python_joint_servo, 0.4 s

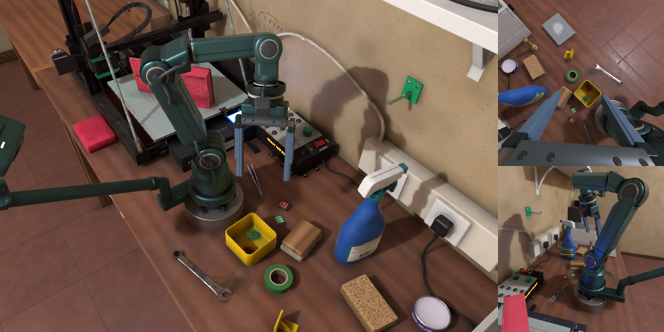R joints -61 -26 113 -21 96 -73, 155 30 252, 29 -22 -93, -72 -69 -6, 80. Camera 570 -304 821, -56 41 -72, 58 81 0
arm.servo_j([-1.071, -0.450, 1.968, -0.374, 1.674, -1.278])
arm.gripper.move(0.080)

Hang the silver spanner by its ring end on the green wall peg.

arm.servo_j([-1.004, -0.465, 2.002, -0.357, 1.636, -1.251])
